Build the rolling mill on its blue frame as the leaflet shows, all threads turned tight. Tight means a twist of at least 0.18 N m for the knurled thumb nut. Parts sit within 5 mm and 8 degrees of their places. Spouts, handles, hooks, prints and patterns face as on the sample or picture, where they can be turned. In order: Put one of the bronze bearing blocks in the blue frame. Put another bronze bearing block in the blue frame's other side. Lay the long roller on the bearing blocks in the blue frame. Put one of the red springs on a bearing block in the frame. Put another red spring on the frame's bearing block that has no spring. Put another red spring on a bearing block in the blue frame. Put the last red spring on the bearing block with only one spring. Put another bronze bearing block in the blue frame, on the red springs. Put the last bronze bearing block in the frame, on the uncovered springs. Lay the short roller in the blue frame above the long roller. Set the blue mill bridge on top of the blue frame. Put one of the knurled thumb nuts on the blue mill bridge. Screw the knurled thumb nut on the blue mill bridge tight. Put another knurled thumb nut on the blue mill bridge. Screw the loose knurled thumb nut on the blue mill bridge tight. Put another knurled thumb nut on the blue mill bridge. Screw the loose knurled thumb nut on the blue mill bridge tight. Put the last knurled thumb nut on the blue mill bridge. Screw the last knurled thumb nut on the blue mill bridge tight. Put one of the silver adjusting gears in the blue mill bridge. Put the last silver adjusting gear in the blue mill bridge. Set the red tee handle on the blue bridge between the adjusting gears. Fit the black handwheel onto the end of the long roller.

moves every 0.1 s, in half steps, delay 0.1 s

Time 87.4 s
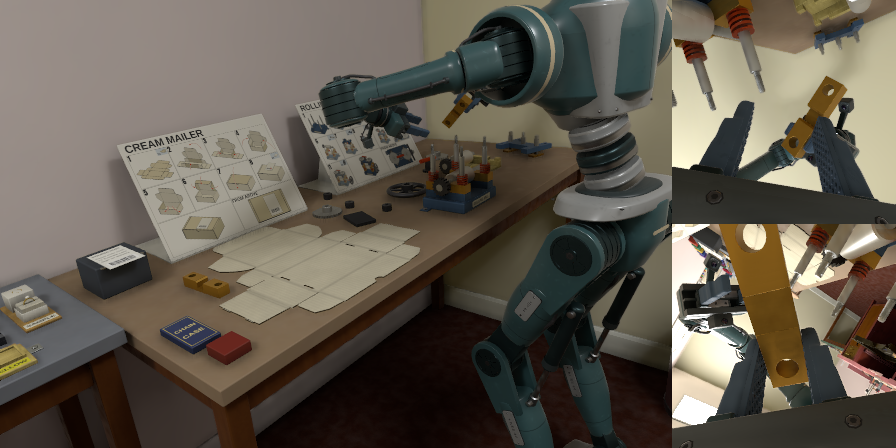C520 R580553622433529432565567464028e690529643 L554562611582533547474448582047e501533511

R460462516455524521500 L526470569522488472500
R462466516457522521500 L524472565522488472500
R472474514466518515500 L518476552517490479500
R483482511477514509500 L513484534512494486500
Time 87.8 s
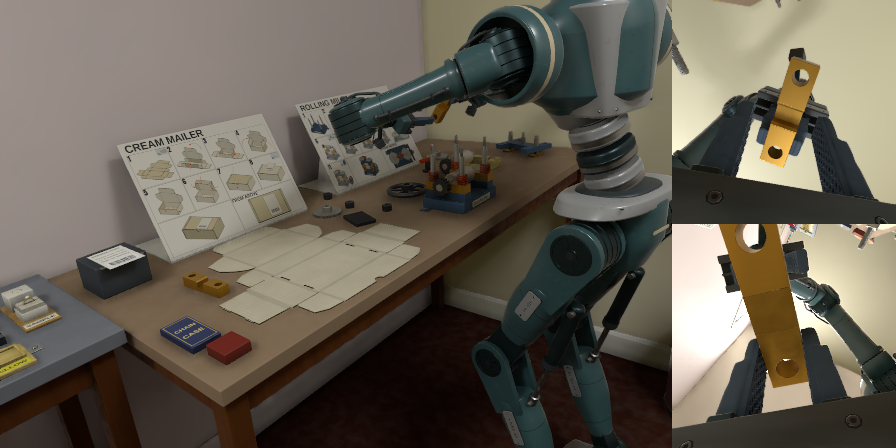C520 R573547625421502439550560438028e689536642 L558557624582511556459443572047e504541518

R492488503491506505500 L507490517507496493500
R498494498
hold
R500498498500500502500
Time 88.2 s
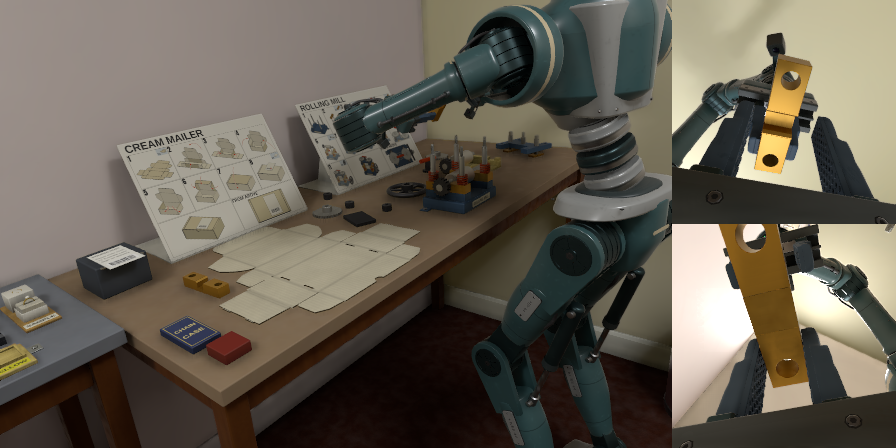C520 R571545626418496442545557432028e689540641 L559555627581505558455443568047e507545521

hold
hold
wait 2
R502498500 L509500507500502498500
L520500515
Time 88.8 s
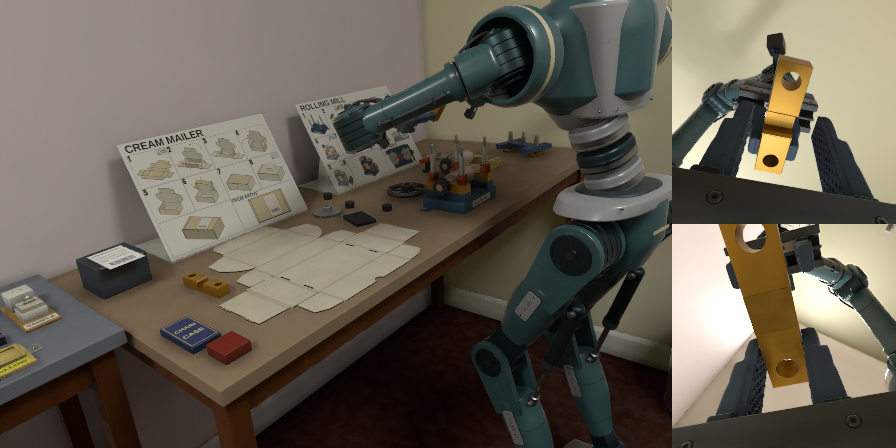C520 R571545626418495442545557431028e689540641 L559555627581506558455443568047e507545521

L534502523502502498500
L541502528502502500500
L534502525
L525500517e505494521
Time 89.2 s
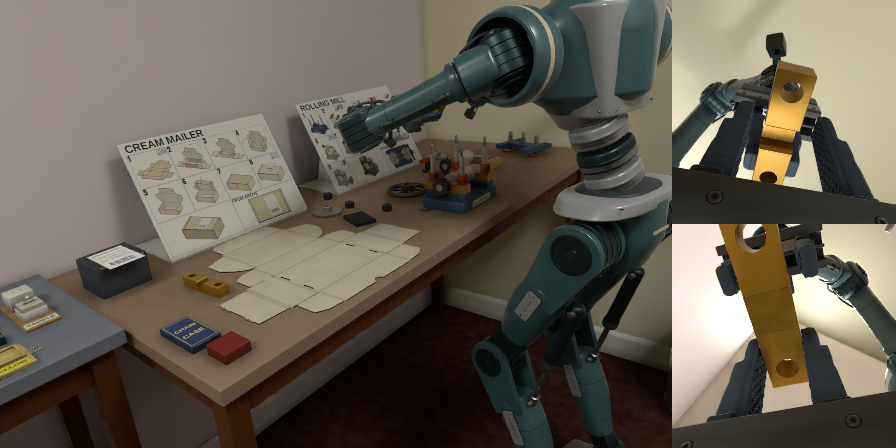C520 R571545626418495442545557432028e689540641 L567556632582504557456443569047e510548528

L511500508e501494510
hold
hold
L500500498500500500460
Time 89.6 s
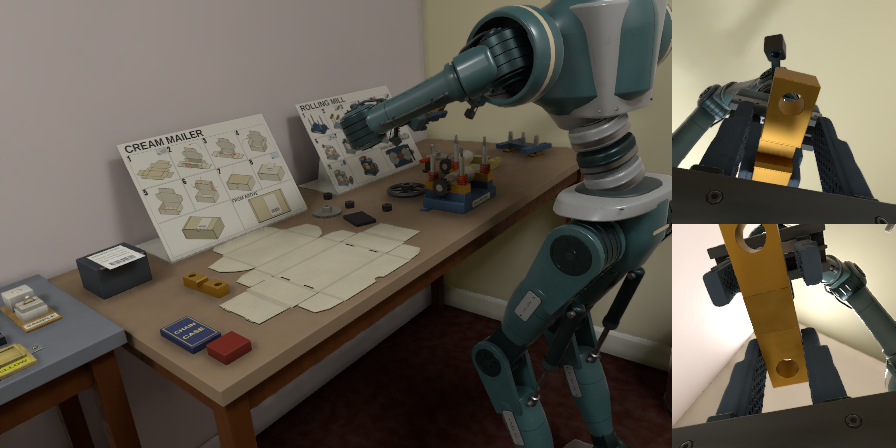C520 R571545626418495442545557432028e689540641 L569556634582504557456443569047e510547529

L502500498500500500460
L502500500500500500460
L500500500500500500466
hold
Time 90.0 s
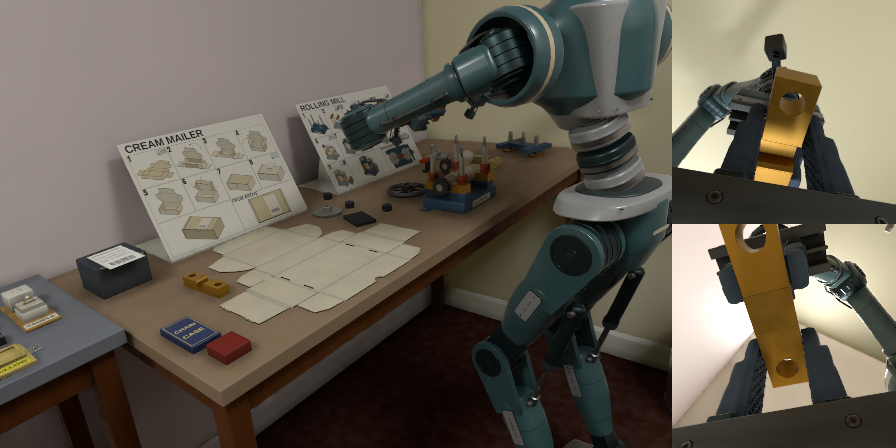C520 R571545626418495442545557431028e689540641 L569556634582504557456443569029e510547529

hold
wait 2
R500498500500500500516
hold
hold
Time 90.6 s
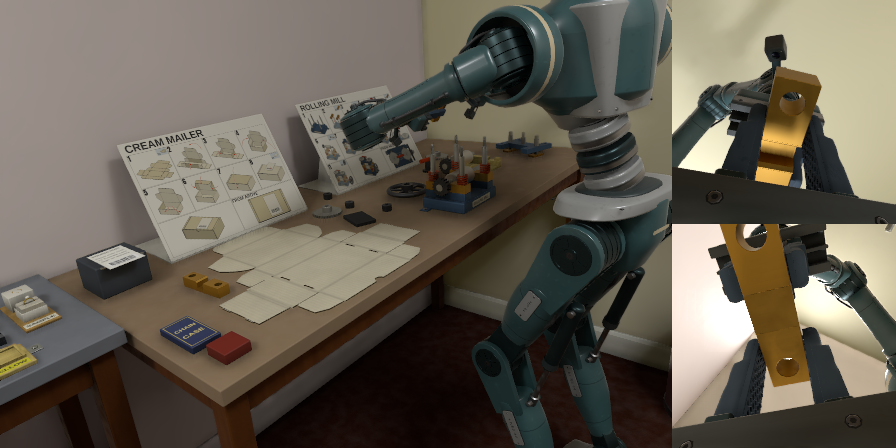C520 R571545626418495442545557432034e689540641 L569556634582504557456443569028e510547529

hold
R507502503
R516502510
R529498520
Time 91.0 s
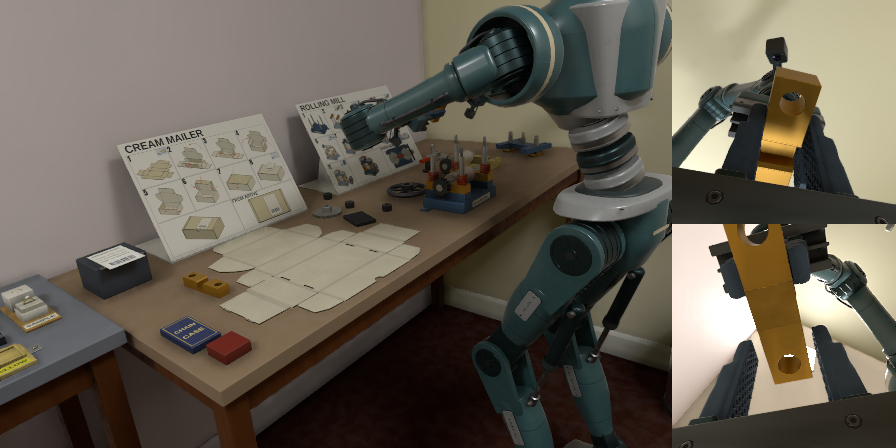C520 R572545626418495442545557432044e690540641 L569556634582505557456443569028e510547529

R545490532
R553486543503502492519 L502498498498502502500
R552484553511504478500 L505498493497504510500
R542492554517506463500 L512500486495510523500
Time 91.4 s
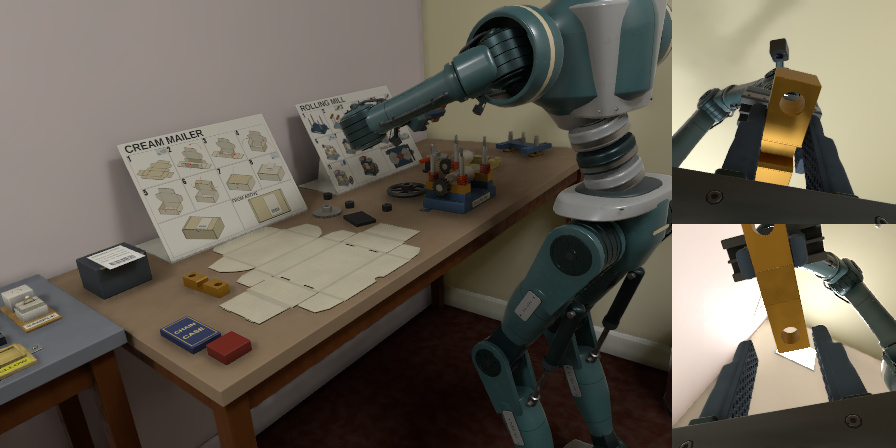C520 R582543634418500443547556432049e698534640 L569556634583507556457442570028e509545529

R530512550521510452500 L517504477491514536500
R523528549522510446500e503432508 L518506471488518544500
R521534547524510446500 L515506467489520548500
R521534547524512446500 L515506467489520548500
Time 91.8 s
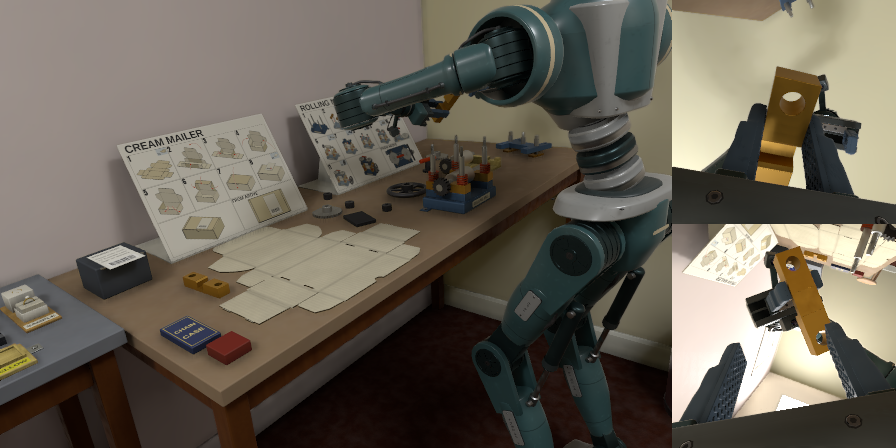C520 R588546645421537452561547436063e700521641 L573557629583533546482439577028e506529532

R523536547524512446500 L516504469489520548500
R525534549524512446500e484474504 L513502468489520550500e510408529
R525532549524510446500e461454510 L511500468489520550500e516408528
R526530551524510444500 L510500468487520548500e525414531
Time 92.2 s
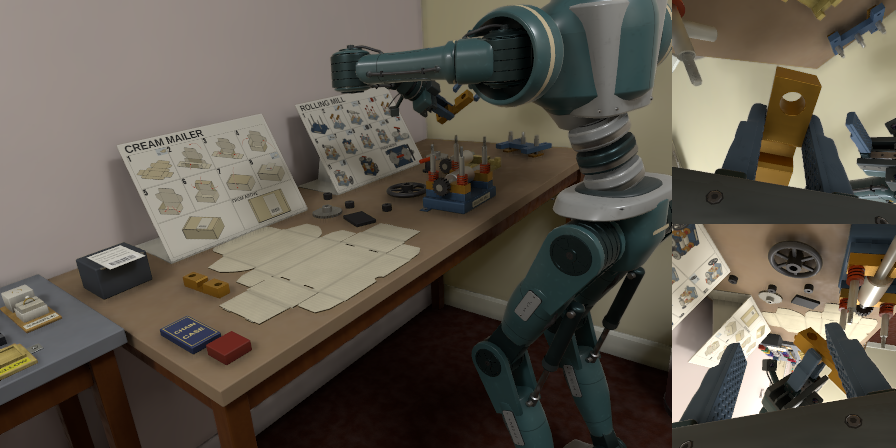C520 R593553655439572468571532438063e694512643 L576559622569565530516445582028e508510538

R527526549524510446500 L510500468487520548500
R529530548524512446500 L510500470489520550500
R532528550526512446500 L510500470489520550500
R527530547525510448500 L508498469489518548500
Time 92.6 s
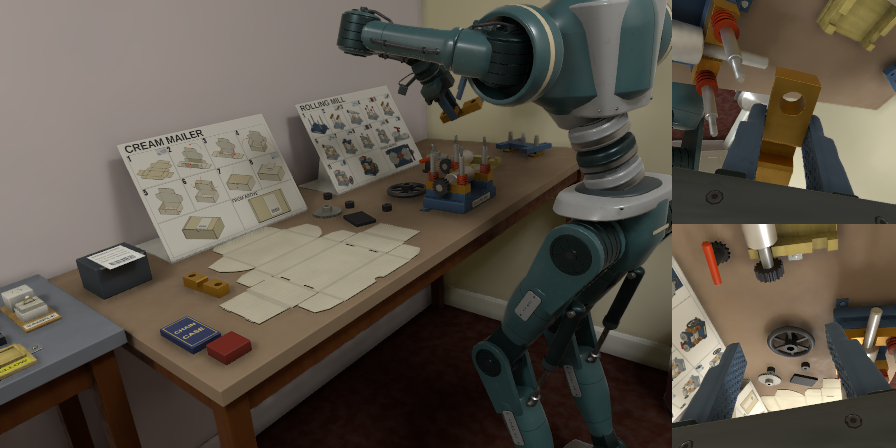C520 R599559666471595486575513435063e682503644 L578560615543589515546464581028e516494546

R524536539520508455500 L506496469487518548500
R518540528513506468500 L506502473489518546500e564442537
R510536515508504483500 L507512477490518542500e564456537
R505526503 L505522481492512529500e547478530
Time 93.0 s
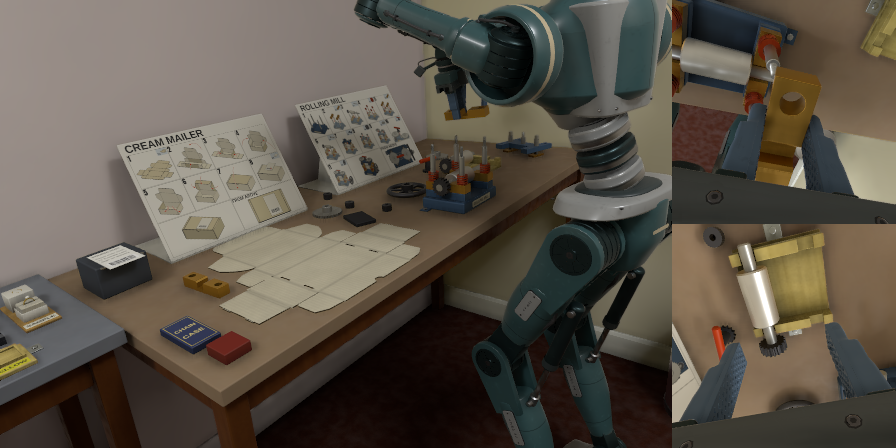C520 R604567674499600499573500432063e672502645 L579561609511599504564490576028e529482554

R500512500 L502526488496506515500
L501520496499502504500
hold
hold
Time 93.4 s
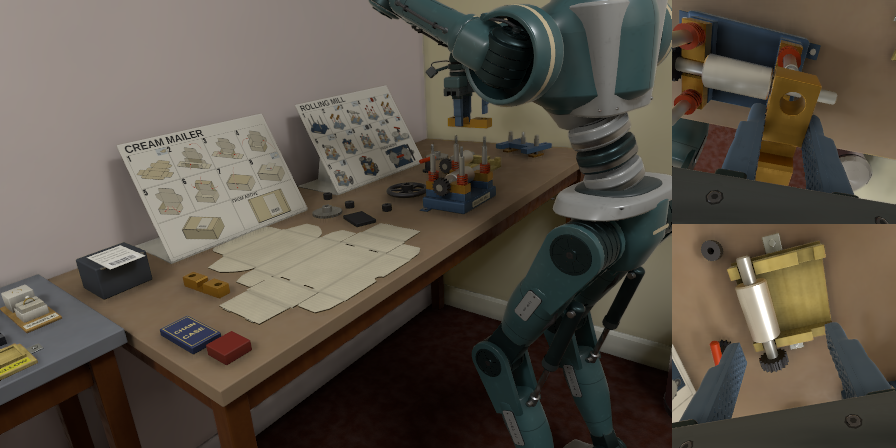C520 R604569674500600500573500432063e672502645 L580565607500600501568500573028e532482556

hold
hold
L502508500
L502520500500500498500
L502532500
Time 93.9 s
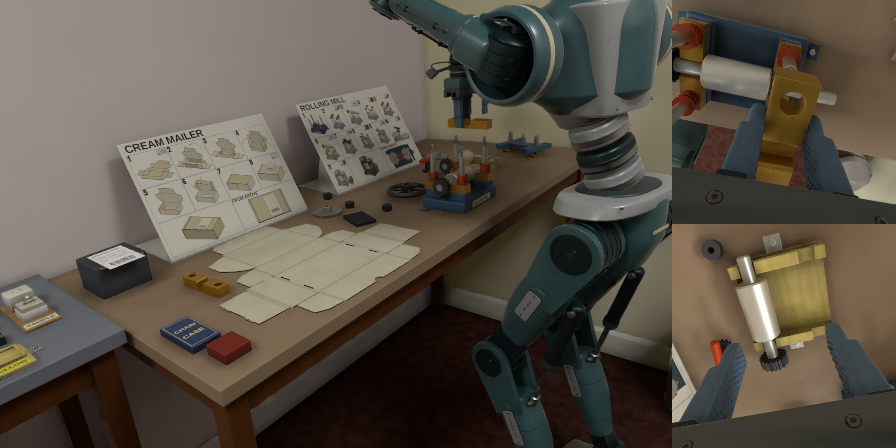C520 R604569674500600500573500432063e672502645 L580567608500600501568499573028e532483557

L502538500
L502538500
L500532498
L500522498
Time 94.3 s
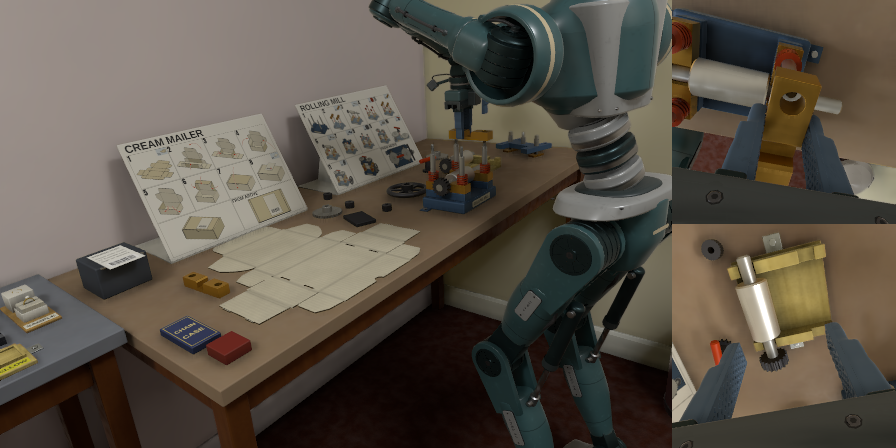C520 R604569674500600500573500432063e672502645 L580575608500600501568499573028e532487559

L500516498
L500510500
L500506500
hold
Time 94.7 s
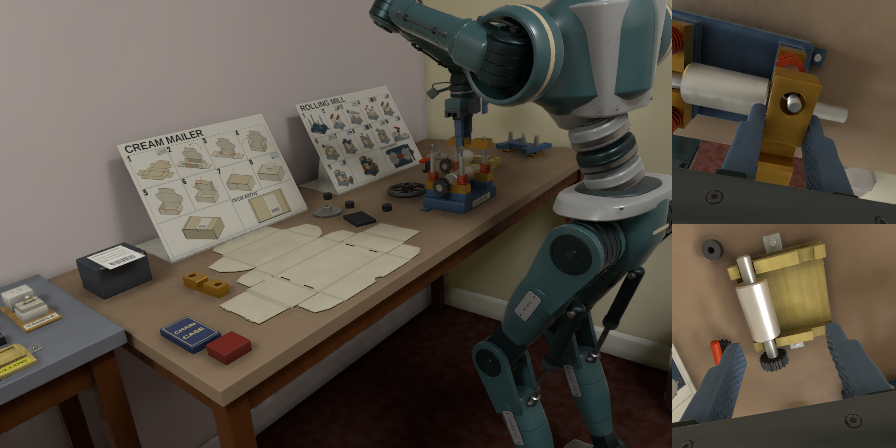C520 R604569674500600500573500432063e672502645 L580579608500600501568499573028e532489561

hold
hold
L502506500
L502518500e505508507
L500532500e508514511
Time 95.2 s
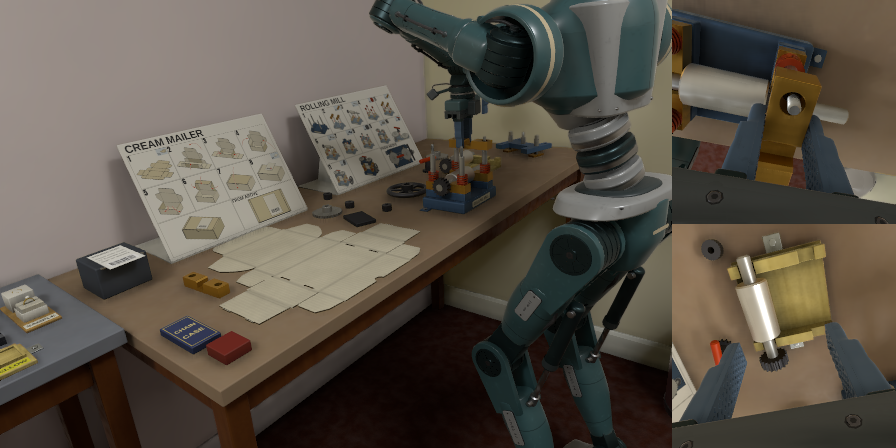C520 R604569674500600500573500432063e672502645 L580581608501600501568499573028e533490561

L500538498e506522513
L500532498e503518510
L500522500
L500514500
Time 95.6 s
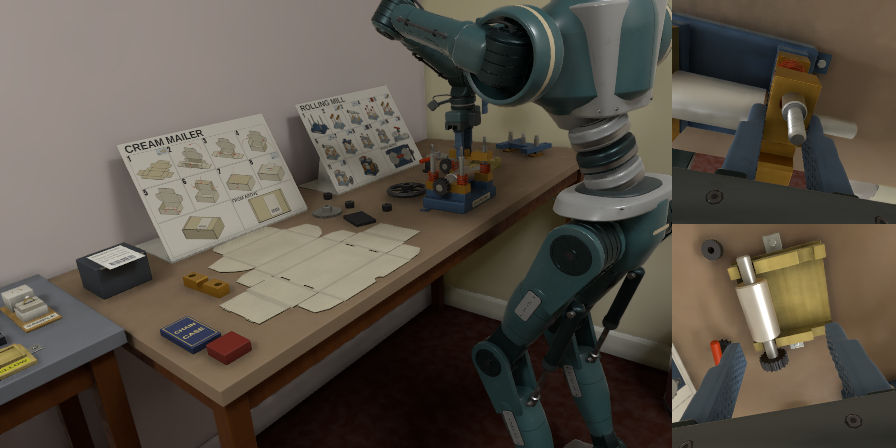C520 R604569674500600500573500432063e672502645 L580588608500600501568499573028e534493563

L500508500
hold
hold
hold
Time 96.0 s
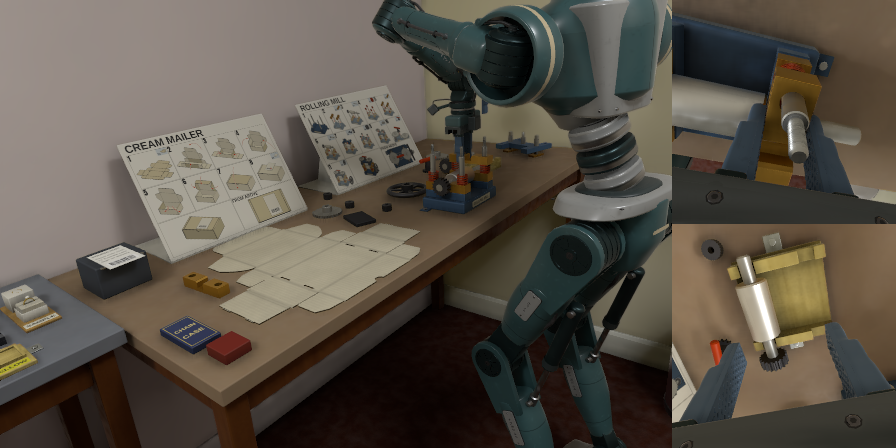C520 R604569674500600500573500432063e672502645 L580590608501600501568499573028e534495564

L500500500500500500513
hold
hold
hold
hold
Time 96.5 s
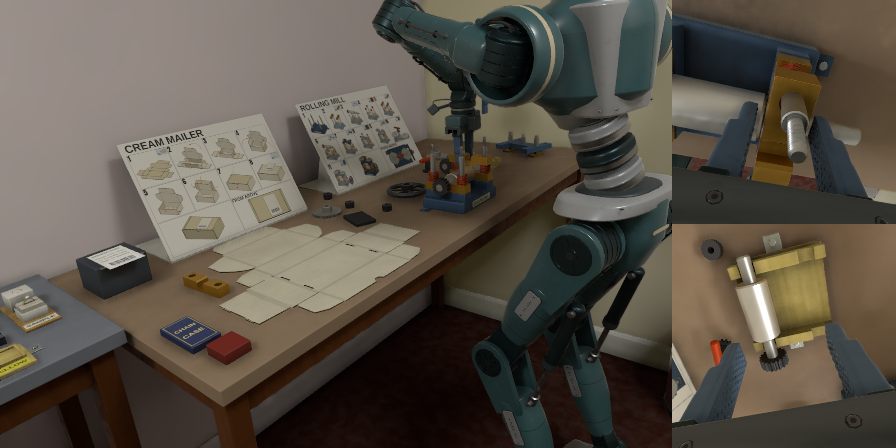C520 R604569674500600500573500432063e672502645 L580590608501600501568499573041e534495564

hold
L500484500
L500464498
L493436495500496500500
L486418490500490498505
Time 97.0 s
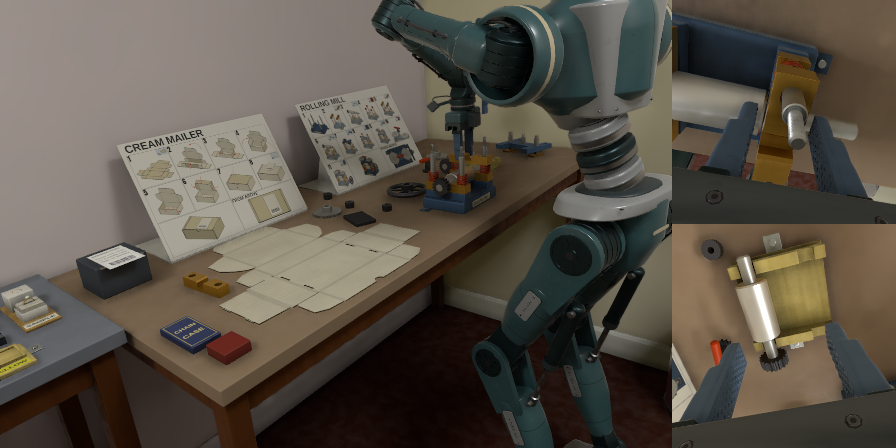C520 R604569674500600500573500432063e672502645 L580585607501600501568499573041e533491561

L468418476500480498500
L450432461499470496500e460452433
L438458450499462496500
L434480447499460496500
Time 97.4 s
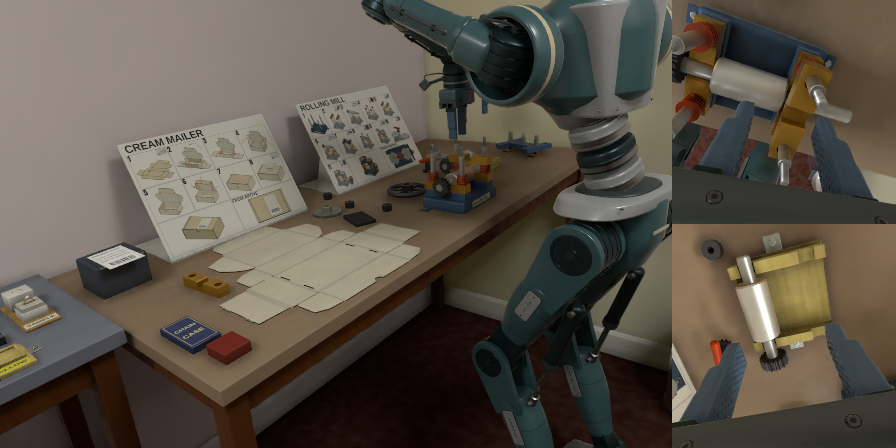C520 R604569674500600500573500432063e672502645 L572569601503600501554497584046e524481548

L432498447499460494500
L432506447499458494500
L432510447499458496500
L432512447499458496500e452524418
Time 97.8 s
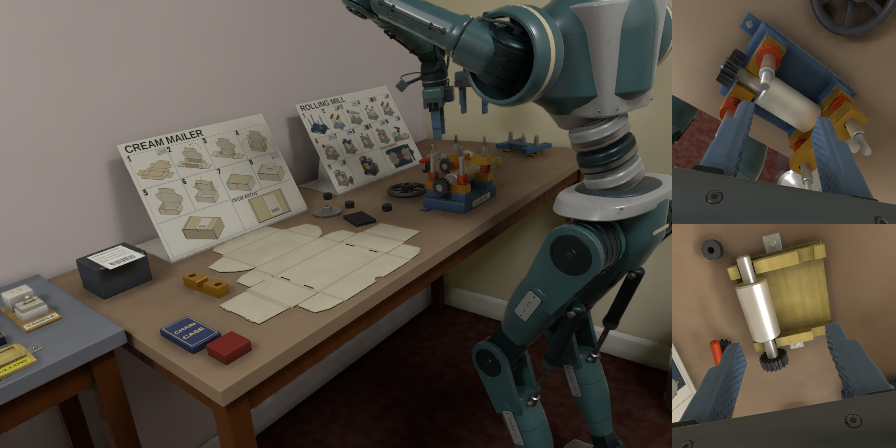C520 R604569674500600500573500432063e672502645 L557569590506600503526496596046e514481531

L432512447499460496500e447548411
L431512445499460496500e450560404
L432512447499458496500e462558403
L432510449499458496500e471560401
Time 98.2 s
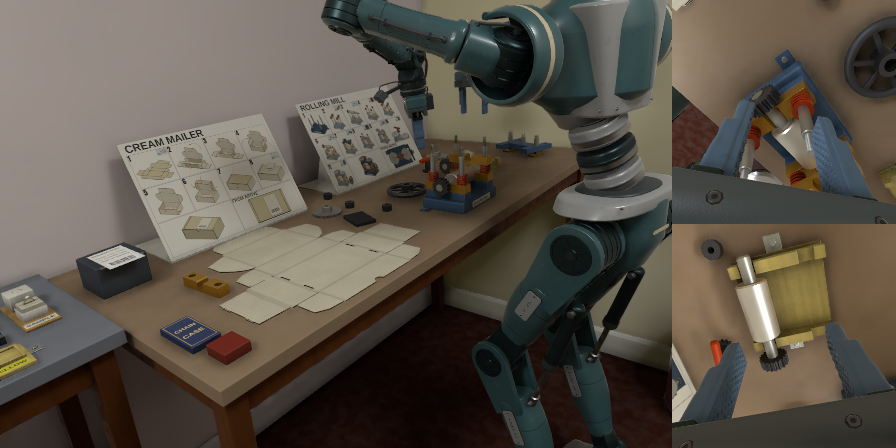C520 R604569674500600500573500432063e672502645 L544571580508600505500495600046e505489516

L432510447501458496500
L432512447501460496500e491552400
L432512447502460498500e501552407
L430512450502458498500e510542414
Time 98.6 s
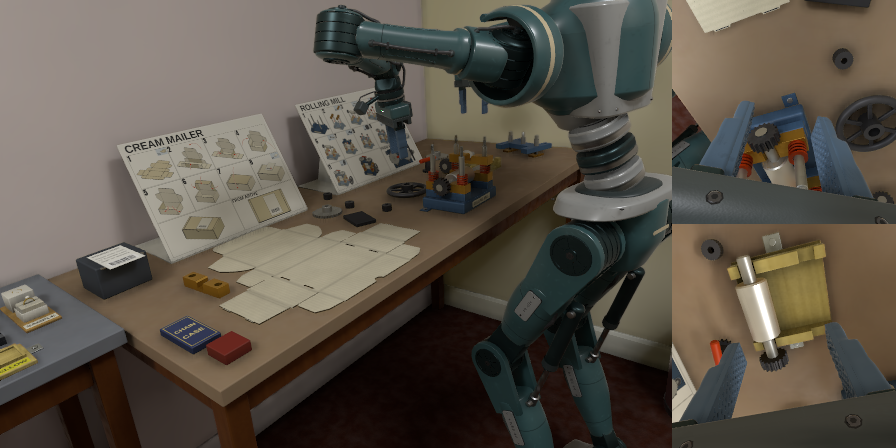C520 R604569674500600500573500432063e672502645 L528573567510599509466495594046e501504490

L430512450502458498500
L430510450501458496500
L430510448502460498500
L430510450502460498500
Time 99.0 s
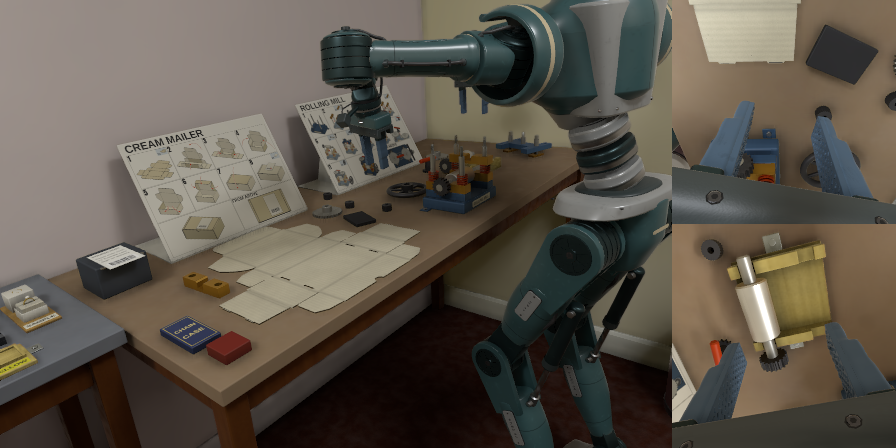C520 R604569674500600500573500432063e672502645 L515576558509599513441495581046e504510476

L430510448502458498500
L430512448504458497500
L430512448504458497500
L430512450504460499500
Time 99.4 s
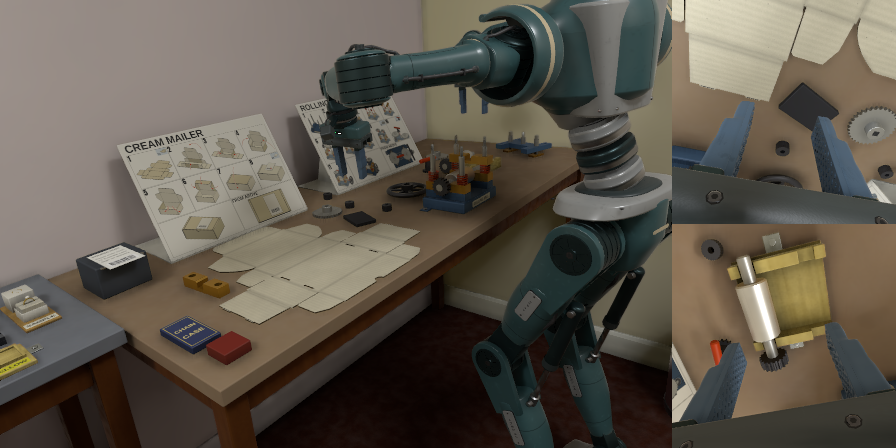C520 R604569674500600500573500432063e672502645 L498578545507598519417495556046e512519461

L428510450504460499500
L428510448504458499500e524524472
L428510448504458499500e521524477
L430512450504460499500
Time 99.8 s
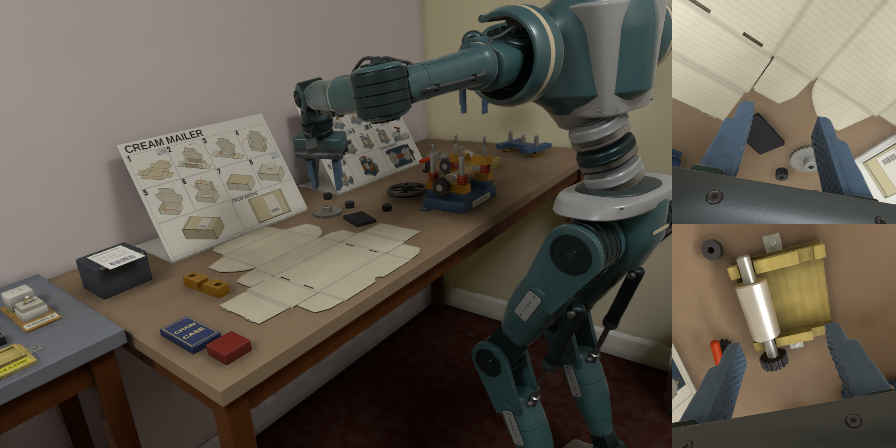C520 R604569674500600500573500432063e672502645 L482580534501597523404495528046e517523454

L430512448504460499500
L428512448504458499500
L428510448504458499500
L428510448504458499500
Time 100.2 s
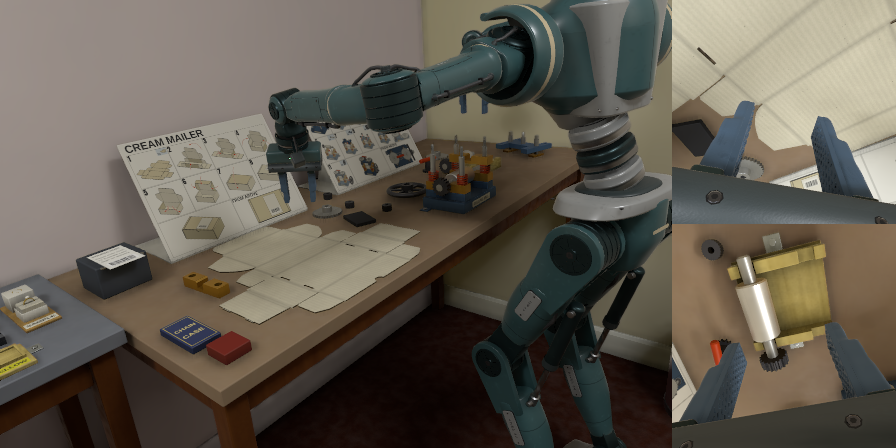C520 R604569674500600500573500432063e672502645 L467583523495596526400495498046e519525452

L427510446504458499500e502508500
L427510446504458501500
L427512446504458501500
L427512446502460500500
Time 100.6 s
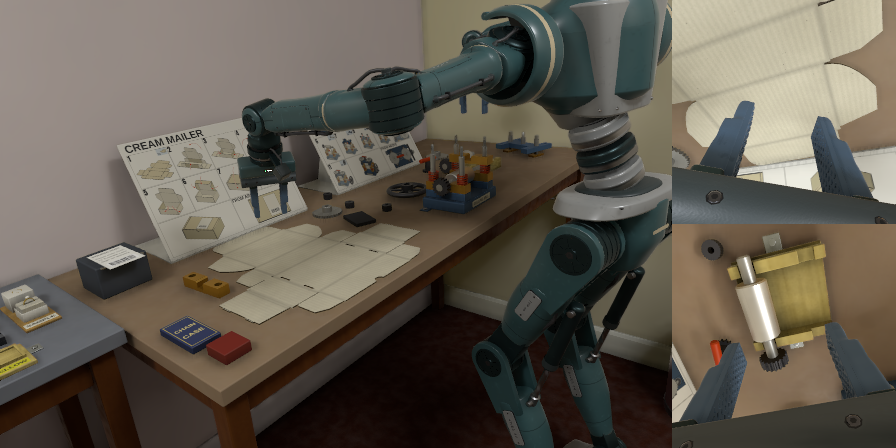C520 R604569674500600500573500432063e672502645 L452585511487596527406497467046e519525452

L427510446504460501500
L428510448504458501500
L427516446504458501500
L430524448504460501500
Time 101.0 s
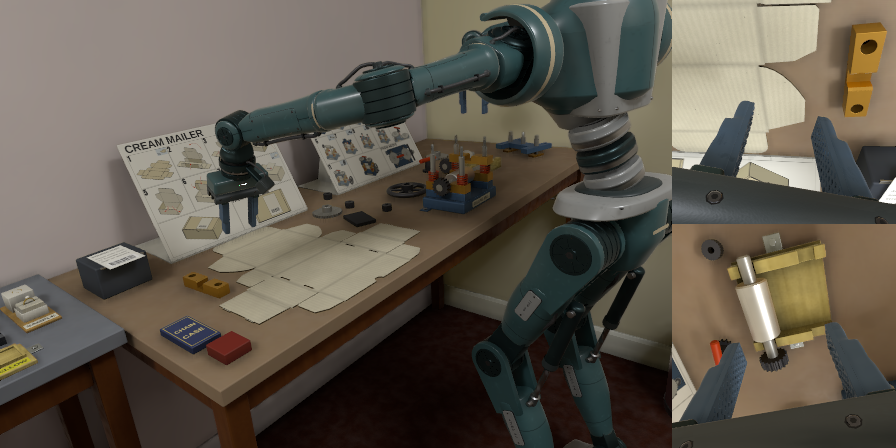C520 R604569674500600500573500432063e672502645 L438587501481595525418498443046e516522455

L440546452502466502500
Re500500502 L452560463502472502500e466494556
L471558478502482502500e474508546
L486550488e483514535
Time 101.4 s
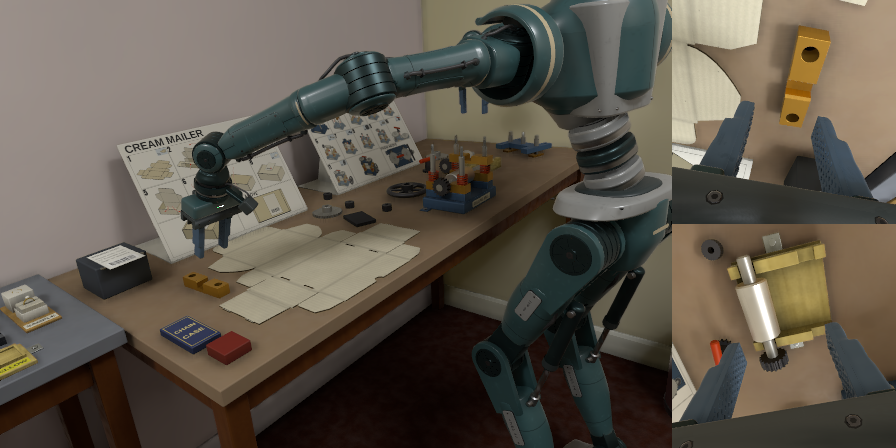C520 R604569674500600500573500432063e672502645 L426595492474594522434500425046e509519465

L495526497e490510518
L500506500e498504502
hold
L500500500
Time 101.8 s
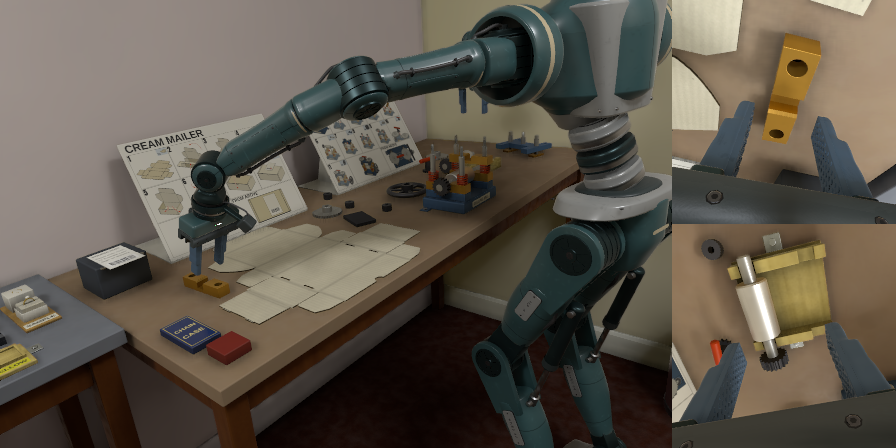C520 R604569674500600500573500432063e672502645 L424602490473594522437500422046e507521470

L500502500
L496512501
L492524503
L489540508498500500500
